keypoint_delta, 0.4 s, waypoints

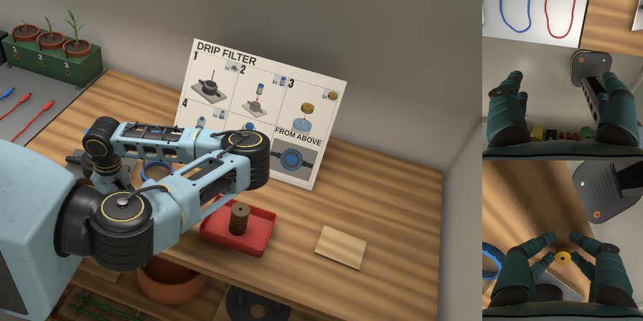R -213 869 705, 0 100 0, -73 0 -68, 19, tips 18 -18 131, 19 17 131, -19 20 132, -19 -20 132. L -614 663 753, 0 100 0, 97 0 -23, 112, tips 19 66 131, 19 -66 131, -19 -66 131, -19 66 131. Base. Camera 896, 8 69 72, 99 -11 0

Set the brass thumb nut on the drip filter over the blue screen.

R496436511496501510505501491t500500500i500501500m500494499r500506498 L500500500500500499500500499 B500500500
